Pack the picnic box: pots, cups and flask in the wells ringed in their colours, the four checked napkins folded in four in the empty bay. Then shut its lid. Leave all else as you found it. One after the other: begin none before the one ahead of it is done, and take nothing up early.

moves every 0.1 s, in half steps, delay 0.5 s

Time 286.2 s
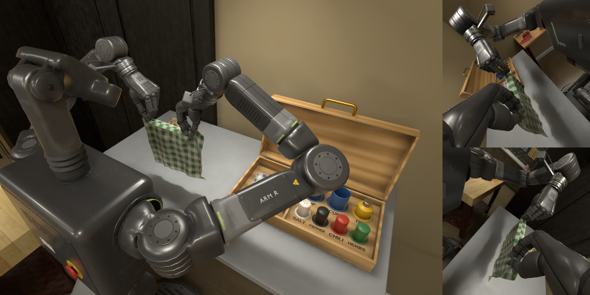C538 R478605403500600500419500559000t516543623i524557625m506554626r490543556l478542551e551592346 L439605427500600500413500548000t517460624i523442625m507450627r490457556l478458551e356599449

hold
hold
R501500497
R502508499 L500506500
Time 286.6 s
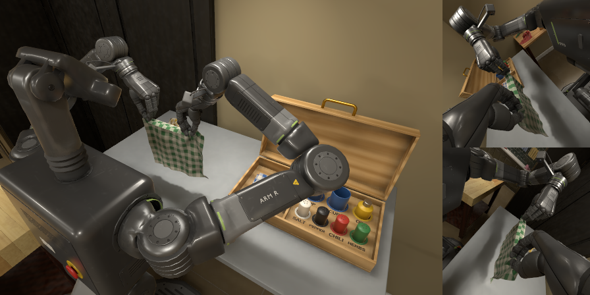C538 R478605403500600500419500559000t516543623i524557625m506554626r490543556l478542551e551592346 L439605427500600500413500548000t517460624i523442625m507450627r490457556l478458551e356599449

R503518501 L503516501
R504532505 L504532505
R508542507 L506544508e487514495
R511548513 L509550514e487516495
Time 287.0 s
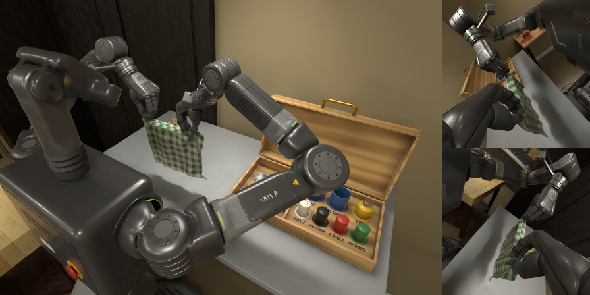C538 R478605403500600500419500559000t516543623i524557625m506554626r490543556l478542551e551592346 L439605427500600500413500548000t517460624i523442625m507450627r490457556l478458551e356599449

R512550516 L511548517e495522498
R518548523 L514546524e503524501
R520542528 L518542529
R523538533 L521538534
